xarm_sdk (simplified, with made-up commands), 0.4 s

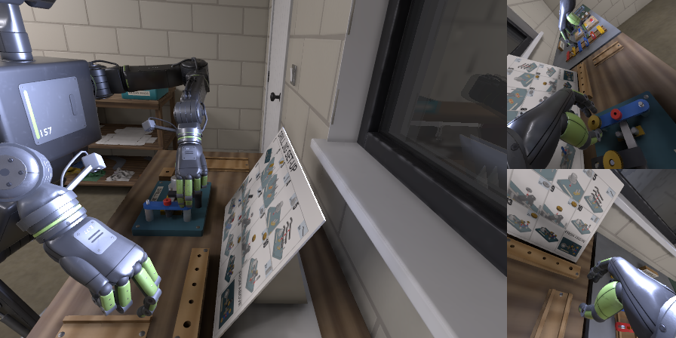R 504 -341 123, -1 0 -100, 100 0 -1, 50, tips 15 14 124, 24 79 125, 6 79 125, -10 41 66, -21 39 59. L 445 -10 90, -1 0 -100, -41 91 0, 31, tips 15 -24 124, 24 -70 125, 6 -70 125, -10 -41 62, -22 -40 57. Base. Camera 730 -585 478, -17 89 -43, 98 21 6
right.set_servo_cartesian([503.5, -341.5, 122.6, -179.4, 0.1, 90.3])
right.set_gripper_position(446)
right.move_thumb(15.3, 13.8, 124.1)
right.move_index(23.8, 79.0, 125.0)
right.move_middle(6.4, 79.5, 125.3)
right.move_ring(-9.6, 40.6, 65.9)
right.move_little(-21.2, 38.7, 59.2)
left.set_servo_cartesian([445.4, -10.0, 90.3, 179.7, -0.2, -156.0])
left.set_gripper_position(276)
left.move_thumb(15.4, -23.6, 124.3)
left.move_index(24.0, -69.7, 125.4)
left.move_middle(6.5, -69.9, 124.9)
left.move_ring(-10.4, -40.8, 61.9)
left.move_little(-21.5, -39.6, 56.8)
base.move(0.0, 0.0, 0.0)

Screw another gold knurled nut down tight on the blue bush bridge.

right.set_servo_cartesian([503.5, -341.3, 122.5, -179.4, 0.1, 90.3])
right.move_thumb(15.3, 13.4, 124.3)
right.move_index(23.8, 79.1, 125.0)
right.move_middle(6.4, 79.8, 125.3)
right.move_ring(-9.7, 40.4, 65.4)
right.move_little(-20.7, 38.8, 58.5)
left.set_servo_cartesian([445.1, -10.4, 90.5, 179.5, -0.3, -120.3])
left.move_thumb(15.2, -23.4, 124.3)
left.move_middle(6.5, -70.0, 124.9)
left.move_ring(-10.3, -40.9, 65.4)
left.move_little(-21.0, -39.0, 59.1)
base.move(-0.1, -0.1, 0.0)
